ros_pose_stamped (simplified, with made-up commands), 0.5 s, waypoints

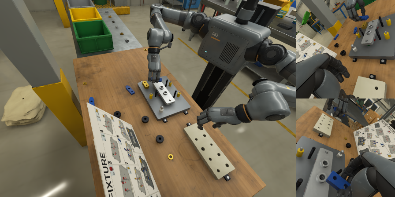R 502 -137 123, 1 0 -100, 62 79 1, 21, tips 17 27 123, 25 65 124, 6 65 124, -14 62 121. L 518 232 137, 1 -1 -100, -55 84 -1, 40, tips 17 -18 124, 26 -75 125, 6 -75 124, -15 -75 121. Base. Camera 928 263 626, -45 -46 -76, -77 63 7
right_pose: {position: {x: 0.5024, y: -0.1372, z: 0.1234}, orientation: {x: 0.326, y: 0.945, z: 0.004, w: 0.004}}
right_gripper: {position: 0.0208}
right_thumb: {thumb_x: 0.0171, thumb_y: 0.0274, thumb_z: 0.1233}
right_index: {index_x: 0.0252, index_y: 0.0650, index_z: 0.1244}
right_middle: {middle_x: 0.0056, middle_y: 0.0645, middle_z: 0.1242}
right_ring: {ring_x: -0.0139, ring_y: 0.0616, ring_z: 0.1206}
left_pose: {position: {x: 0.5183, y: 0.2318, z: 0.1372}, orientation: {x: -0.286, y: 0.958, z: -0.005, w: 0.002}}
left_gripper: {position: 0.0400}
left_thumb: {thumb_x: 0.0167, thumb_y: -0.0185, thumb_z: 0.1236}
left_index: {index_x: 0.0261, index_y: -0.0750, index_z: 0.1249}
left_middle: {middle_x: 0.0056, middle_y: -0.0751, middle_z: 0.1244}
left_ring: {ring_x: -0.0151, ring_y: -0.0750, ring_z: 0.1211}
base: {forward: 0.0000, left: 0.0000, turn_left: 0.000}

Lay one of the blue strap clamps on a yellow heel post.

right_pose: {position: {x: 0.4223, y: -0.1137, z: 0.1165}, orientation: {x: 0.152, y: 0.988, z: 0.001, w: 0.000}}
right_gripper: {position: 0.0064}
right_thumb: {thumb_x: 0.0188, thumb_y: 0.0463, thumb_z: 0.1177}
right_index: {index_x: 0.0242, index_y: 0.0552, index_z: 0.1214}
right_middle: {middle_x: 0.0056, middle_y: 0.0593, middle_z: 0.1225}
right_ring: {ring_x: -0.0138, ring_y: 0.0590, ring_z: 0.1196}
left_pose: {position: {x: 0.5214, y: 0.2382, z: 0.1344}, orientation: {x: -0.299, y: 0.954, z: -0.004, w: 0.006}}
left_thumb: {thumb_x: 0.0167, thumb_y: -0.0182, thumb_z: 0.1236}
left_index: {index_x: 0.0260, index_y: -0.0750, index_z: 0.1248}
left_middle: {middle_x: 0.0056, middle_y: -0.0748, middle_z: 0.1244}
left_ring: {ring_x: -0.0152, ring_y: -0.0747, ring_z: 0.1208}
